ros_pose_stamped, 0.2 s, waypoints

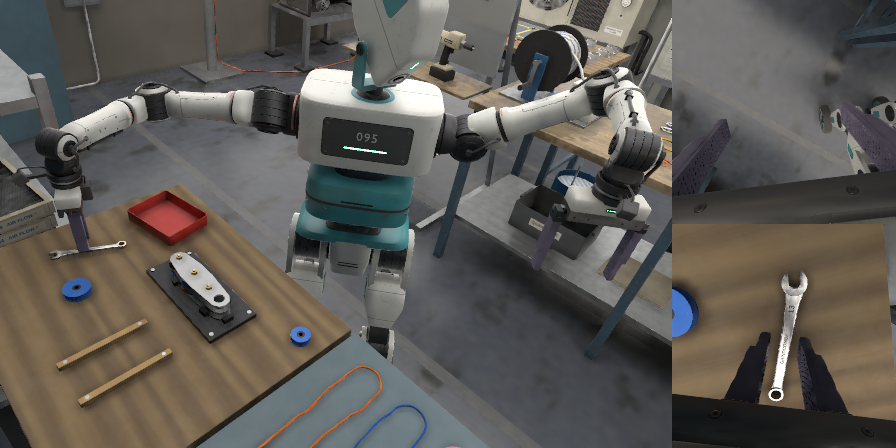R 310 -635 37, 0 -1 -100, -89 -45 0, 32. L 398 429 242, 0 0 -100, 0 -100 0, 128. Base. Camera 1155 -7 845, -79 -3 -61, -11 99 9
right_pose: {position: {x: 0.3102, y: -0.6354, z: 0.0368}, orientation: {x: 0.852, y: -0.523, z: 0.003, w: 0.001}}
right_gripper: {position: 0.0320}
left_pose: {position: {x: 0.3985, y: 0.4286, z: 0.2417}, orientation: {x: -1.000, y: -0.001, z: 0.000, w: 0.000}}
left_gripper: {position: 0.1280}
base: {forward: 0.0000, left: 0.0000, turn_left: 0.000}

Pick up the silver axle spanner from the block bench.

right_pose: {position: {x: 0.3102, y: -0.6355, z: 0.0188}, orientation: {x: 0.852, y: -0.523, z: 0.000, w: -0.002}}
left_pose: {position: {x: 0.3985, y: 0.4287, z: 0.2416}, orientation: {x: -1.000, y: -0.001, z: 0.000, w: 0.000}}
base: {forward: -0.0003, left: 0.0000, turn_left: 0.000}
